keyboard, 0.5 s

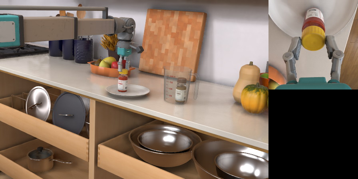R -33 304 1472, 0 100 -1, -62 -1 -78, 38. Camera 417, 1 26 97, 100 -5 0

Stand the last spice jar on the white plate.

> z32
